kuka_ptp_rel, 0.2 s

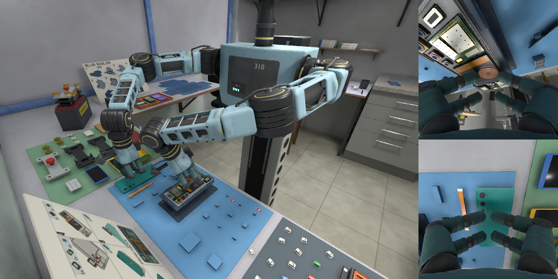R joints 89 38 -108 84 -89 71 -44, 525 -200 40, 0 0 -100, 0 -100 0, 6, tips 18 -11 109, 19 11 109, -19 11 109, -19 -11 109. L joints 86 -3 -107 64 -71 95 -55, 398 -9 57, -40 23 -89, -51 -86 0, 24, tips 19 20 110, 19 -20 109, -19 -17 108, -19 17 108. Torso joints 706. Base. Camera 725 354 506, -64 -57 -52, -67 74 0

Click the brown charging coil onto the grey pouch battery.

R: GRIP(6.5)
L: PTP_REL {A1 0.05, A2 -0.05, A3 0.06, A4 -0.04, A5 0.04, A6 0.08, A7 0.02}
L: GRIP(25.0)
L: SET_index({index_x 0.0, index_y 0.9, index_z 0.0})
L: SET_middle({middle_x 0.0, middle_y -1.3, middle_z 0.0})
